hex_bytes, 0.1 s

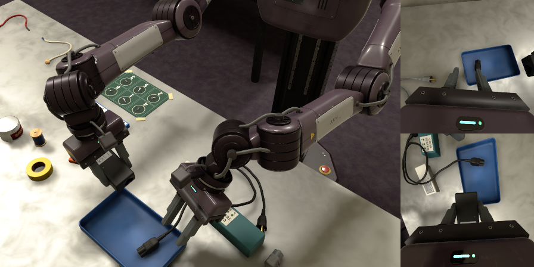R -173 652 488, 22 97 -7, -70 11 -70, 48. L -44 668 364, -48 82 -31, -57 -1 82, 40. Camera 780, 0 74 67, 100 0 0

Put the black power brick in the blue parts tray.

8057FE800800800800A817E777879D800800800A22
